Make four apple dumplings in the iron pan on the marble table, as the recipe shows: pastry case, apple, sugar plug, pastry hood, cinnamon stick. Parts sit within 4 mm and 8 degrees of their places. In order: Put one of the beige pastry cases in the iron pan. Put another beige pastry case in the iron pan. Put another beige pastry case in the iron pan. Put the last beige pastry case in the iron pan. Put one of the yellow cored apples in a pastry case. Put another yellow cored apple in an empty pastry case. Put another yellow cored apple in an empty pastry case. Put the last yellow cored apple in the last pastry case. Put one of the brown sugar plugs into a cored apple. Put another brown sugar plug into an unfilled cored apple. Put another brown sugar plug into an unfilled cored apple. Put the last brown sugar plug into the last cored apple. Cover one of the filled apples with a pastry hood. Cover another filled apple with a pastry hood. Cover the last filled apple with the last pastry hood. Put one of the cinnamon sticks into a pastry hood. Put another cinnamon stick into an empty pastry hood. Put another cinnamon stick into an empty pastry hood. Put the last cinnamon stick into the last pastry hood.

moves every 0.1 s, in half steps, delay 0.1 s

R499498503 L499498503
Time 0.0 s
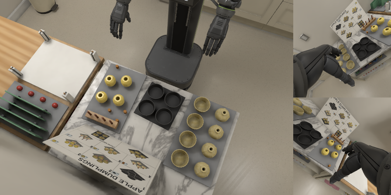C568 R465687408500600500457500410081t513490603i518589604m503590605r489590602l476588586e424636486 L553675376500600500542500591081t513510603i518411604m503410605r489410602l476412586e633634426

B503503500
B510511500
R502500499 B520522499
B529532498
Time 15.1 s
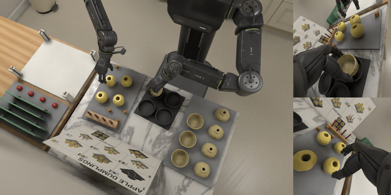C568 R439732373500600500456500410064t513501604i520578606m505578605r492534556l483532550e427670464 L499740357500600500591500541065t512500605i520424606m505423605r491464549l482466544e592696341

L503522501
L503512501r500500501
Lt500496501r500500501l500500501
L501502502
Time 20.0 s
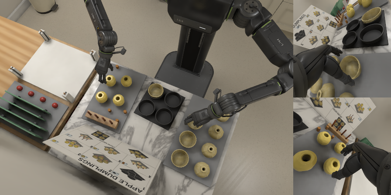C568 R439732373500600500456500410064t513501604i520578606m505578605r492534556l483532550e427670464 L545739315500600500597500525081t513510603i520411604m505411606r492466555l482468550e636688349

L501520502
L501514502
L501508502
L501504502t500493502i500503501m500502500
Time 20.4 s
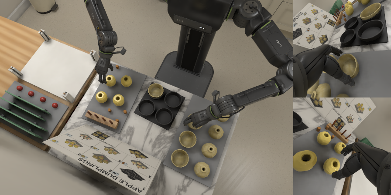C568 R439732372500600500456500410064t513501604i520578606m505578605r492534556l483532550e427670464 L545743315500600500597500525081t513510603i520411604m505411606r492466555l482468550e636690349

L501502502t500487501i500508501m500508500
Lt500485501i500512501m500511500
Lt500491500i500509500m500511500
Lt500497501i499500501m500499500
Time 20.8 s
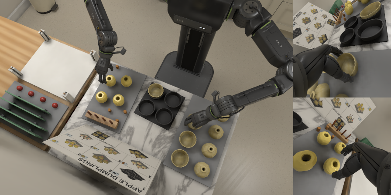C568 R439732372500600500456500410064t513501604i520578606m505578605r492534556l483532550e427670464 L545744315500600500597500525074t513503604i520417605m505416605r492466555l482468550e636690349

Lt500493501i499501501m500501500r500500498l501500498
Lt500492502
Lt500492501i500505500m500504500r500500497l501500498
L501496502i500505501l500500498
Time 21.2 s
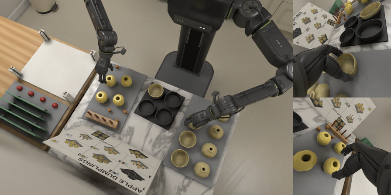C568 R439732373500600500456500410064t513501604i520578606m505578605r492534556l483532550e427670464 L545744315500600500597500525073t513501605i520417605m505416605r492466554l483467549e636690349

L501480502r500500498l500500498
L497460507r500500498l500500498
L480442528e493476493
L458440553r500500498l500499498
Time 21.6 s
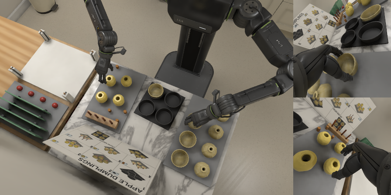C568 R439732372500600500456500410064t513501604i520578606m505578605r492534556l483532550e427670464 L545740316500600500597500525071t513500605i520418606m505417605r492467551l482467546e636689349

L434454581
L420474597
L414490606
L416496605m500503500r500499499l500499499
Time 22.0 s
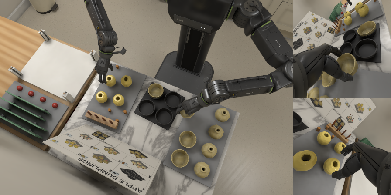C568 R439732373500600500456500410064t513501604i520578606m505578605r492534556l483532550e427670464 L534733329500600500597500525070t513500605i520418606m505417605r492467550l482466545e631687346

L427502590e434510476
L444504572e443510482
L468506542e465506490
L485506521i500503500r500499499
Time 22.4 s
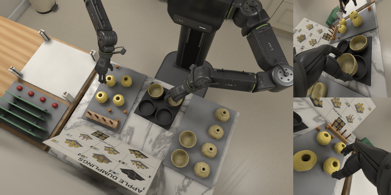C568 R439732373500600500456500410064t513501604i520578606m505578605r492534556l483532550e427670464 L521733344501600500597500525069t513500605i520419606m505418605r492466549l482466544e620689342

L497506507
hold
L503502501
hold
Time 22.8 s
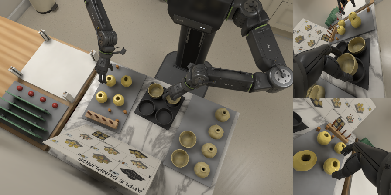C568 R439732373500600500456500410064t513501604i520578606m505578605r492534556l483532550e427670464 L520734345500600500597500525069t513499605i520419606m505418605r492465548l482466544e618689342

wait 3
L505518504
L508536505r499500501
L508548505t500496500i500502500l500500501
L506546501t500497500
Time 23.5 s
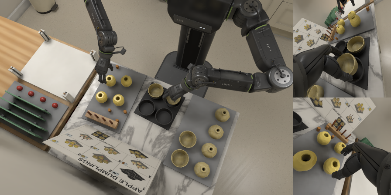C568 R439732373500600500456500410064t513501604i520578606m505578605r492534556l483532550e427670464 L521737345500600500597500525068t513499605i520419606m505418605r492465548l482466544e618691342

L503536501i500501500r500500501
L503522501r500500501l501501501
L501512502i500502500r500500502
L501506502l501501501
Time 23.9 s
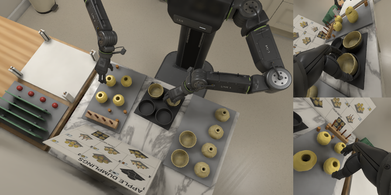C568 R439732373500600500456500410064t513501604i520578606m505578605r492534556l483532550e427670464 L521744345500600500597500525068t513499605i520419605m505418605r491465549l482466545e618694343

Ll500500501
Lt500498500i500501500
Lt500499500m500501500
Lt500501500i500499500m500499500r500500499l500500499
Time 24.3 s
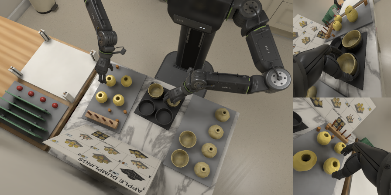C568 R439732373500600500456500410064t513501604i520578606m505578605r492534556l483532550e427670464 L521745345500600500597500525068t513500605i520420605m505418605r491465551l482466546e618695343

Lt500501500i500498500m500498500
Lt500502500i500497500m500497500
Lt500502500i500497500m500497500
Lt500506500i500495500m500495500r500500501l501500501
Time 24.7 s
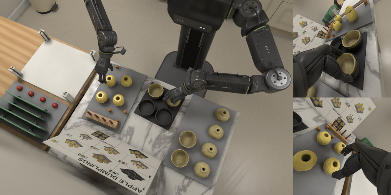C568 R439732373500600500456500410064t513501604i520578606m505578605r492534556l483532550e427670464 L521745345500600500597500525073t512502605i520417605m505416605r491465550l482466545e618695343

Lt500507499i500495499r500501502
Lr500502503l500500502
Lr500501503l500500502
L503494501l500500502
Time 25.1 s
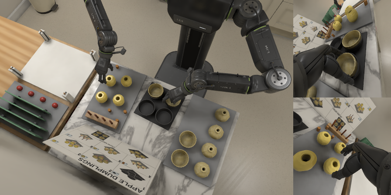C568 R439732373500600500456500410064t513501604i520578606m505578605r492534556l483532550e427670464 L521745345500600500597500525081t512509604i520414605m505412605r491467553l482466547e618695343

L503474498500498500500i500498499r500500502
L506450487500496500500l500500501
L514440455500492500500i500497499r500500501l500500501
L525444417500492500500t500501500m500499500
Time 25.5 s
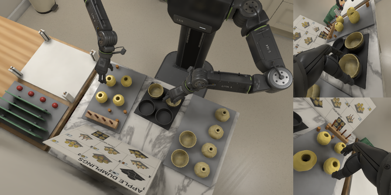C568 R439732373500600500456500410064t513501604i520578606m505578605r492534556l483532550e427670464 L522740344500600500597500526081t512509604i520415606m505412605r491467555l482467549e619693343

L532462388500490500500i500496499e525468502
L538478372500490500500t500501500e521474503
L540490367500488500500
L540496364498488501500
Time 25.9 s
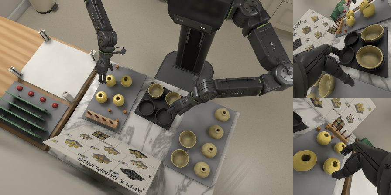C568 R439732373500600500456500410064t513501604i520578606m505578605r492534556l483532550e427670464 L527734325500600500595499531081t512510603i520412605m505411605r491467555l482467549e623688343

L540498367498488501500
L538502372498488501500
L531506394498488501500
L522514421497490499500
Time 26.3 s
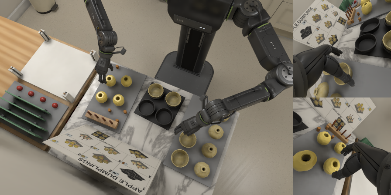C568 R439732372500600500456500410064t513501604i520578606m505578605r492534556l483532550e427670464 L533734302500600501593500538081t512510603i520411604m505411605r491467555l482467549e622687343

L514514455
L507512481
hold
L501504502
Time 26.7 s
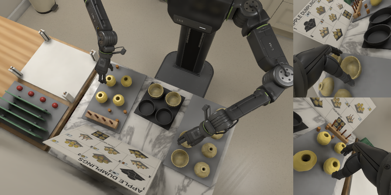C568 R439732372500600500456500410064t513501604i520578606m505578605r492534556l483532550e427670464 L535736294500600500591500541081t512510603i520411604m505411605r491467555l482467549e620689342

hold
hold
hold
L499514503
L498528501
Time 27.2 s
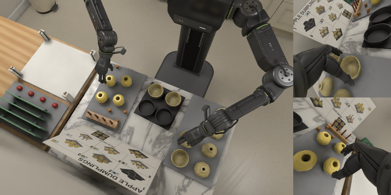C568 R439732372500600500456500410064t513501604i520578606m505578605r492534556l483532550e427670464 L535737294500600500591500541081t512510603i520411604m505411605r491467555l482467549e620689342

L498534501
L500530500
L501522502
L501514502
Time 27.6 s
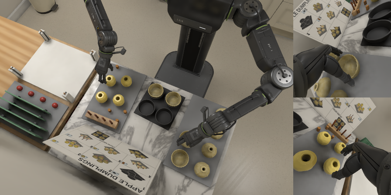C568 R439732372500600500456500410064t513501604i520578606m505578605r492534556l483532550e427670464 L535742294500600500591500541081t512510603i520411604m505411605r491467555l482467549e619691342

L501508502
L501504502t500496501i500502501m500503500l501501501
Lt500490501i500508501m500508500
L501502502t500487501i500512501m500512500
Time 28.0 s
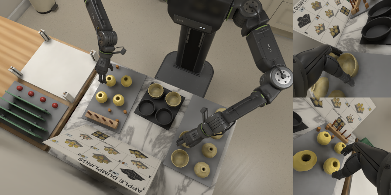C568 R439732373500600500456500410064t513501604i520578606m505578605r492534556l483532550e427670464 L535744294500600500591500541081t512510603i520412605m505411605r491467555l482467549e619692342

Li500510500m500512500
Lt501501501i500496499m500500501
Lt501497502i500495500m500501500r500499499l500500499
Lt500494501i500498500m500502500r500500497l500500498
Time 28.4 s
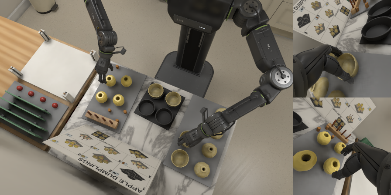C568 R439732373500600500456500410064t513501604i520578606m505578605r492534556l483532550e427670464 L535744294500600500591500541074t512505605i520418606m505419605r492467555l482467550e619692342

Lt500492502i500503501m500505500
L501496502i500504501l501500498
L501484502t500494502r500500498l501499498
L498468504m500505500r500500498
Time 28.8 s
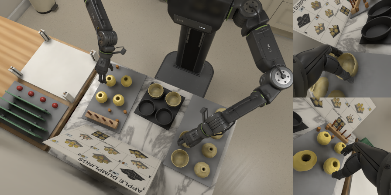C568 R439732373500600500456500410064t513501604i520578606m505578605r492534556l483532550e427670464 L535744294500600500591500541074t513504605i520416606m505419605r492467553l482467548e619692342

L489448517i500501500r500500498l500500498e499474496
L474438534r500499498l500500498e493470493
L453448557e486476493
L435466573e476486492
